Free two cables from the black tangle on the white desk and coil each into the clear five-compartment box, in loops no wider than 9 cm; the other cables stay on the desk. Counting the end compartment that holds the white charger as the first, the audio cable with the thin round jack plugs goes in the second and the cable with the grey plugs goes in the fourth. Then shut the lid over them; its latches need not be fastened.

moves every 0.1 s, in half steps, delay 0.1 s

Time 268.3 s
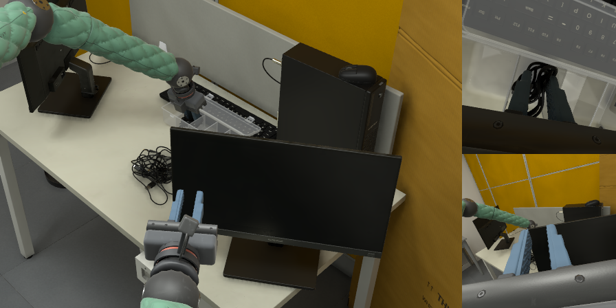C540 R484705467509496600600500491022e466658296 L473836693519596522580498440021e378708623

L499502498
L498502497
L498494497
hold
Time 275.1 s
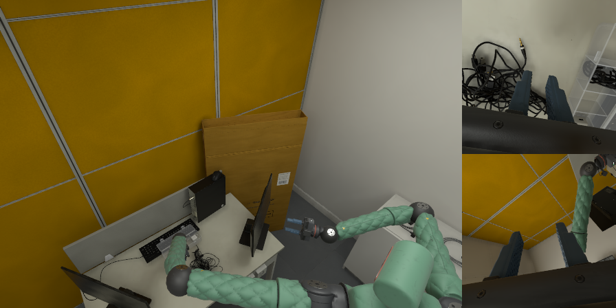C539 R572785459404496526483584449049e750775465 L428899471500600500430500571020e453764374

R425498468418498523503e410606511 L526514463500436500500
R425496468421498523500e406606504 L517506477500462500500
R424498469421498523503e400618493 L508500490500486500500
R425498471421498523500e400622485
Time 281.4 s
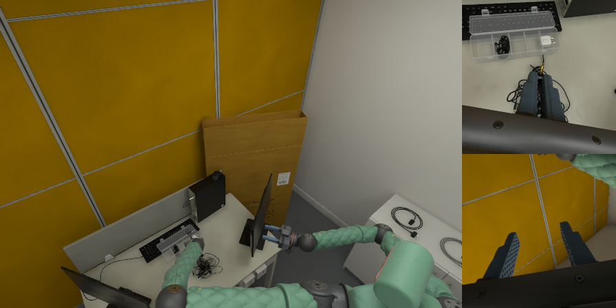C539 R546786449404497528472500404055e718813463 L446853477483576563597500526006e455735340

L528432507530558500500
L528434507528556499500e512446540
L521458503520536498500e504478531
L509482498e499498520
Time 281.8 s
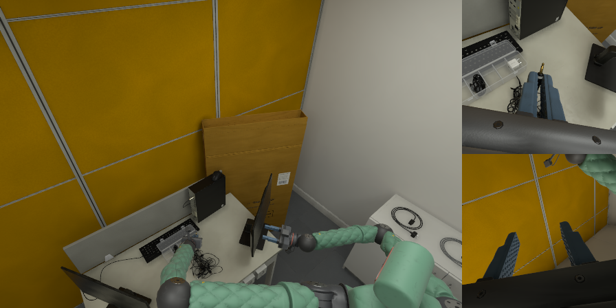C539 R546786449404497528472500404055e718814463 L452839479516559579598501480006e459720342

L502494496501502499500e496508517
hold
hold
L503470500504506499500
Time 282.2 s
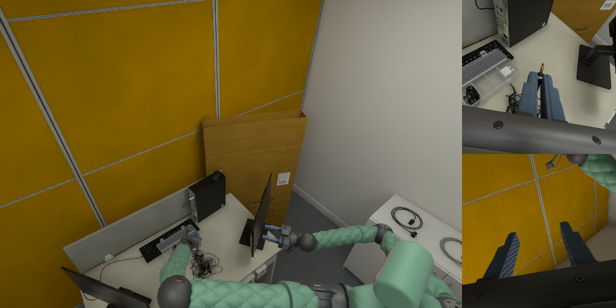C539 R546786449404497528472500404055e718813463 L452838479519557580597500477006e459720342

L501442504509512498500
L501430504509514498500
L503430503509512498500
L504432504510512496500
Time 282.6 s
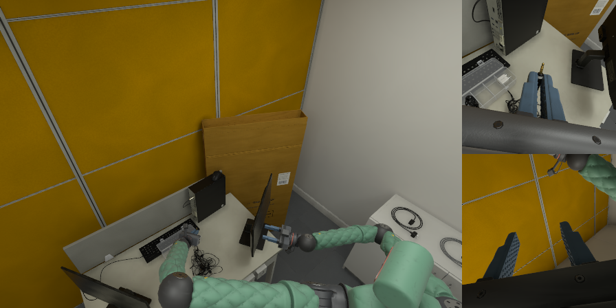C539 R546786449404497528472500404055e719814463 L452827480526553581595500469006e462713342

L501432504510514496500
L501430504510514496500
L501432504509514495500
L503430503510514496500
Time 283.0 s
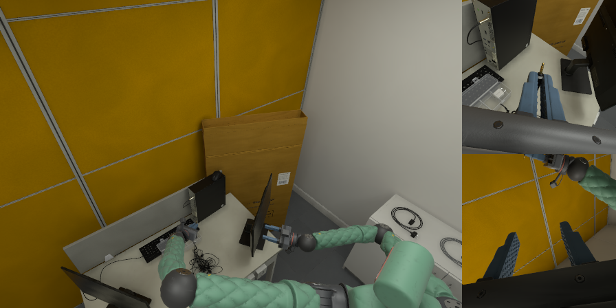C539 R546786449404497528472500404055e718814463 L452815482534547581592500461006e464708342

L504432502510512496500
L504432502510512496500
L506432500507512496500
L507432499507510496500
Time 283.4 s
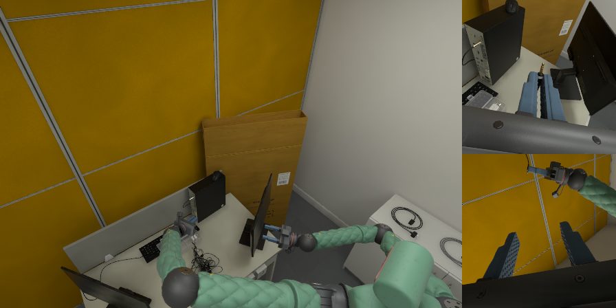C539 R546786449404497528472500404055e718814463 L453799483544540580587500452006e467703340

L509432498507510496500
L509432498506510495500
L509430498506510495500
L509432498507510496500
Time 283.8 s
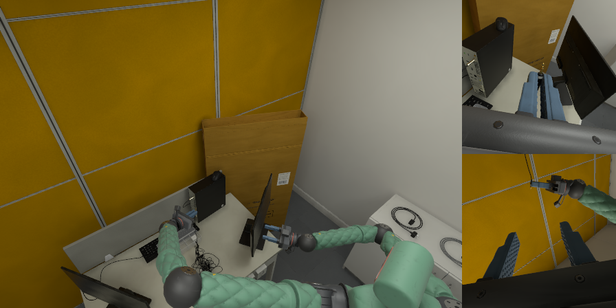C539 R546786449404497528472500404055e718814463 L454785483551535578584499445006e469699339

L509430498507510496500
L509430498507510496500
L509436498507508496500
L506458497
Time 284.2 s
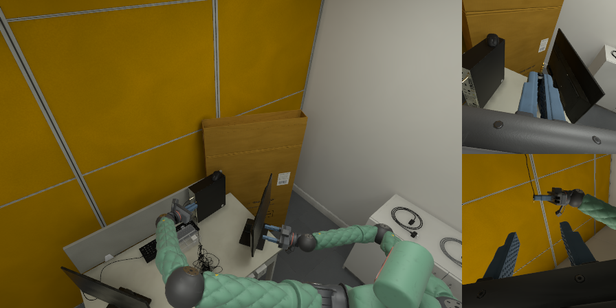C539 R546786449404497528472500404055e718814463 L455772483558530576580500439006e471697337

L503482497503502497500
hold
hold
hold
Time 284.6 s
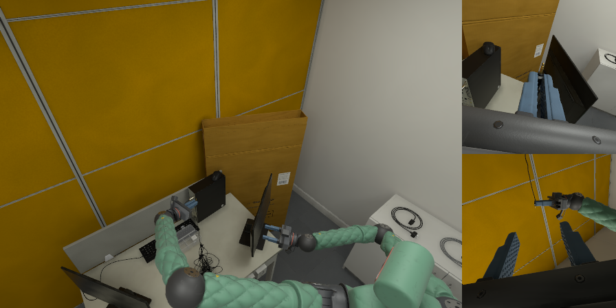C539 R546786449404497528472500404055e718814463 L456768483560527576579500438006e471697337

hold
L504494496
hold
hold
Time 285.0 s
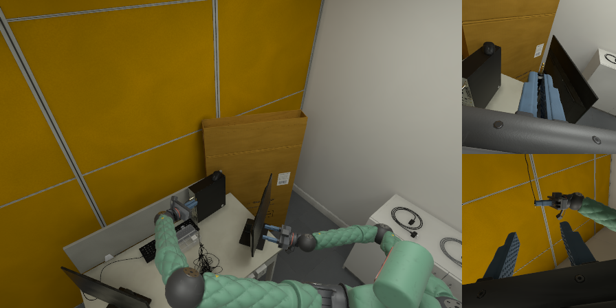C539 R546786449404497528472500404055e718814463 L456768483559527576579500438006e471697336

R481500509501500501500 L529502493501502501500
R461500522 L557508489501506501500
R452500527501502504500 L570510485501506499500
R453500526e449512497 L569510487501506499500
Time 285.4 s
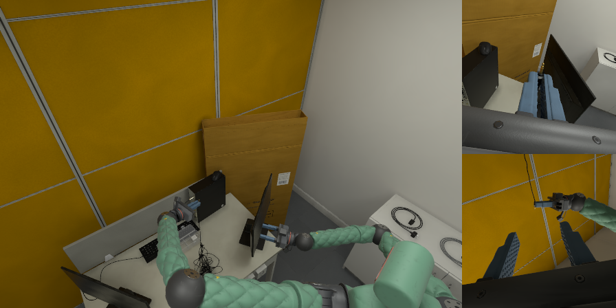C539 R541786452404496528472500404055e715814463 L461770482561527575578500437006e471697335

R455502525e450506499 L570510485501508499500
R456500526501502501500e452504497 L570508485501508499500
R456500526501502504500e449508495 L567510485501506499500
R455500525e448510493 L567510485501506499500
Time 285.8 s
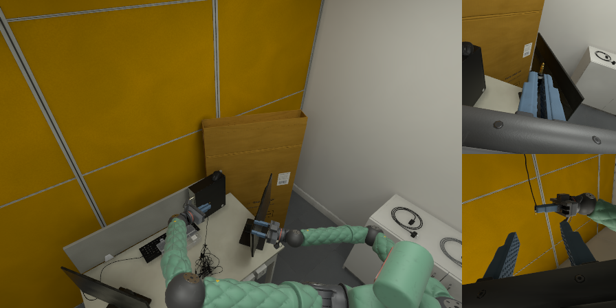C539 R531787458404494529471500404055e705817462 L476773480564526572575500433006e472697332

R455502525500502503500e448510493 L567510485500506500500
R455500525503502503500 L569508487500506500500
R455500527503502503500 L569508487501508499500
R455500527 L564508488503508500500
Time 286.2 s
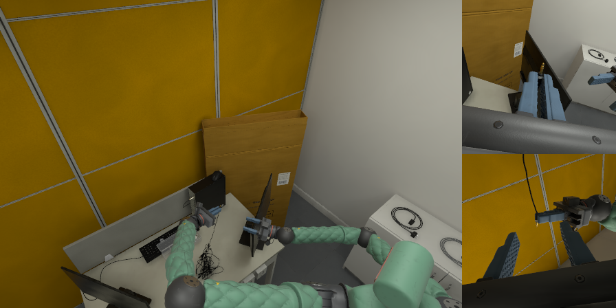C539 R520788464405491530470500405055e696819461 L490776478567525569572500430006e472697330

R453500526500502503500 L542504489
R459498523
R475498511
R494496503
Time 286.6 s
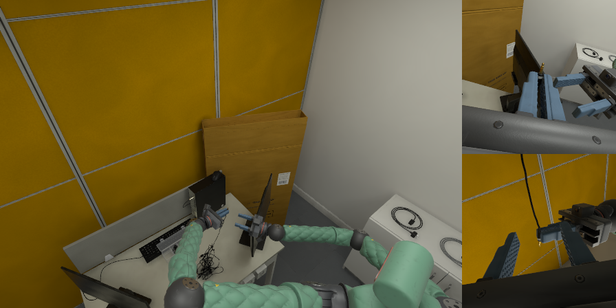C539 R509788471405490531469500405055e685821459 L498777476570525567569501428006e471698330

R503496497501500501500
hold
hold
hold
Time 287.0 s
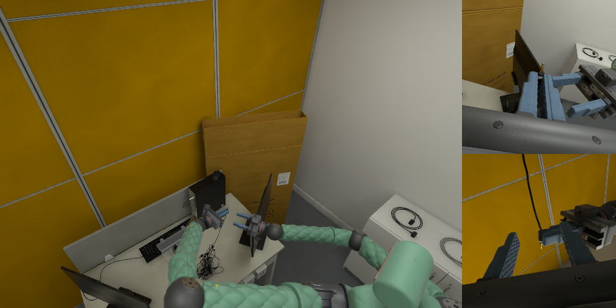C539 R509788471405489530469500405055e685821458 L499777476570525567569501428006e471698329

hold
hold
L503498497
hold
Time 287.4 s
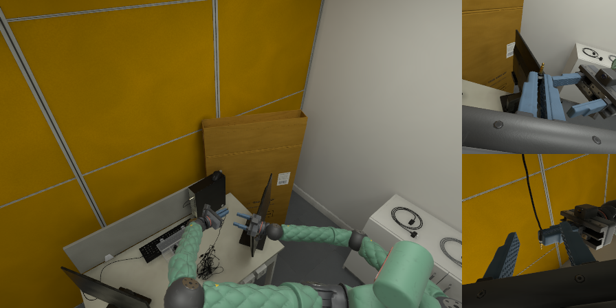C539 R509788471405489530469500405055e685821458 L498777476570525567569501428006e471698330

hold
hold
R476494506500500500493e463488498
R448492517500500500486e439480495
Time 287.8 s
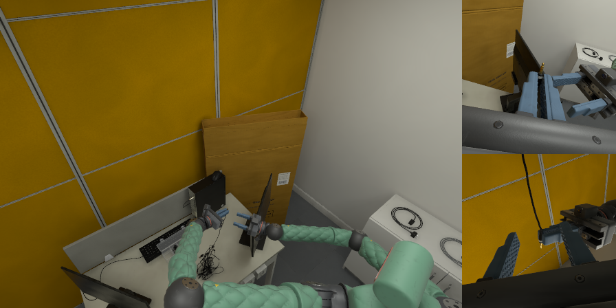C539 R509788471405489530469500405055e685821458 L498778476570525567569501428006e471698330

R435492521e425478492
R440492519500502500492
R445490517 L502496496
R458490513
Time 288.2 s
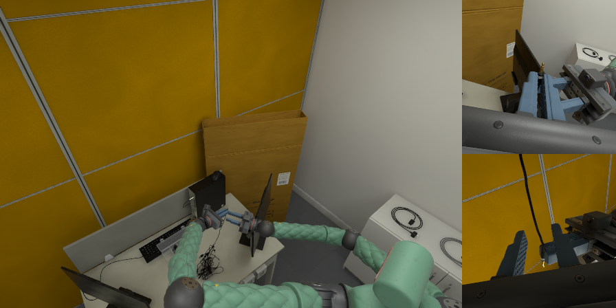C539 R496788476405489531469500405033e673818457 L498778476570525567569501428006e471698330

R480492507e466472501
R496494501e484466509 L506494497
R504496499499500499496e491466511
R499496499e486474505
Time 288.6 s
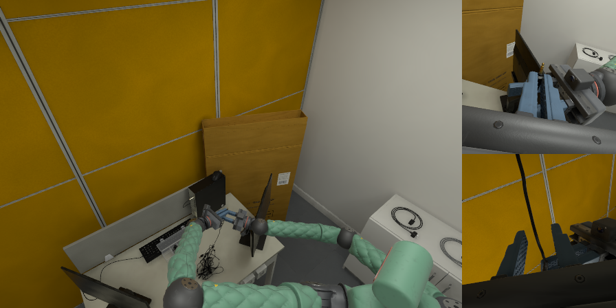C539 R490787479406489531469500405033e668813457 L498778476570525567569501428006e471698330

R492496500500500500471e476486497
R489496499
hold
hold
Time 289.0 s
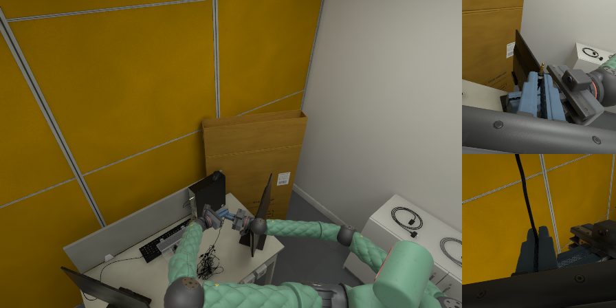C539 R488787479406489531469500405002e666809458 L498778476570525567569501428006e471698330

hold
hold
hold
L502496496
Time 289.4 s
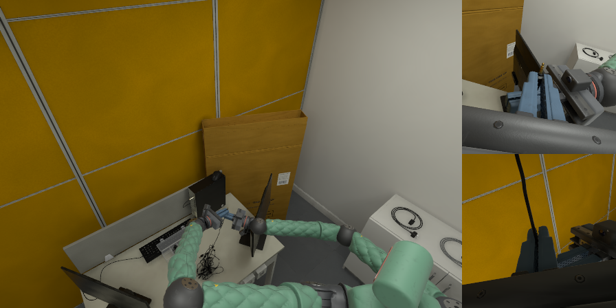C539 R489787479406489531469500405002e666810458 L498777476570525567569501428006e471698329

hold
L502496496499500499529
hold
hold
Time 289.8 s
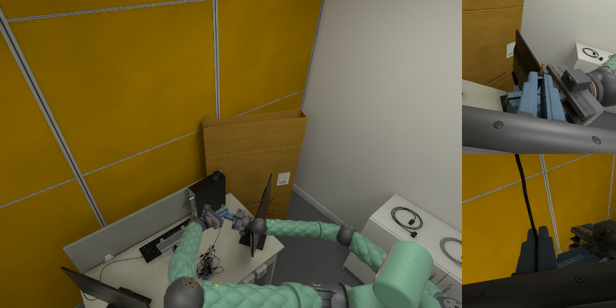C539 R488787479406490531469500405002e666809458 L498778476570525567569500428006e471698330

hold
hold
hold
hold
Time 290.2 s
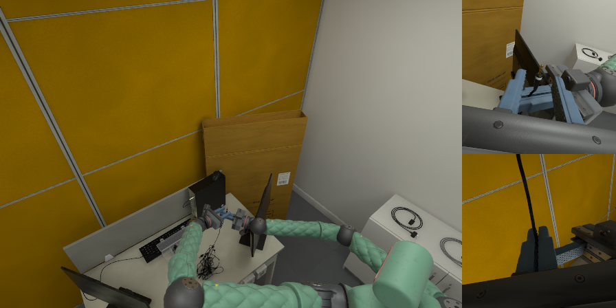C539 R489787479406490531469500405002e666809458 L498777476570525567569500428035e471698330

L502496496
L499496493501500501508
L491494487
L484494479500500500517
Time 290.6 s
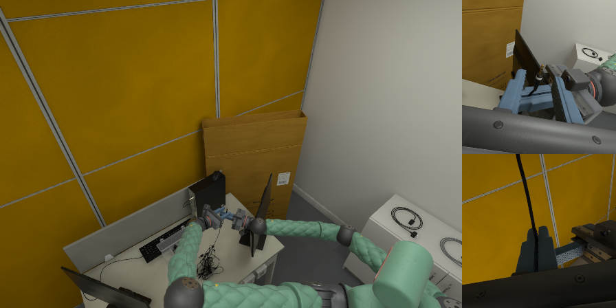C539 R488787479406490531469500405002e666809458 L498777476570525567569500428043e472698329

L476504473501498499500
L472518469501494499504
L469540471501484499500
L470566479501474499504
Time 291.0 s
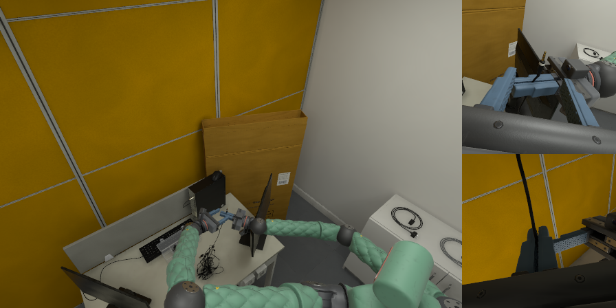C539 R489787479406490531469500405002e666809458 L492780470567524570572500431060e472699324

L472586484501468499500
L474598489501464499500
L479604495503466497500
L487604501503470497500e459606499
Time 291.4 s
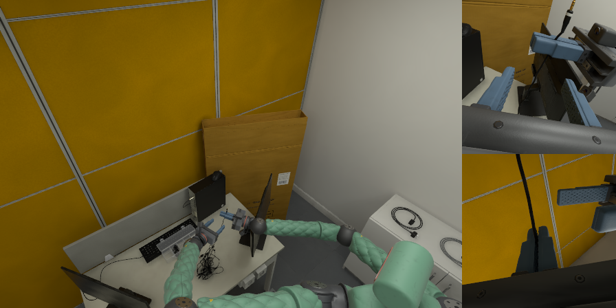C539 R488787479406490531469500405002e666809458 L486797468552522583585500447064e468711319

L497602508500478500500e463584531
L503596516499490501503
L506570516
L505526506
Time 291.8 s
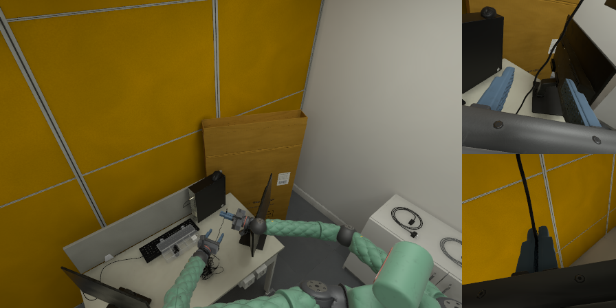C539 R488787479406490531469500405002e666809458 L484820470539520590592499461064e460729321

L503502497
hold
hold
hold
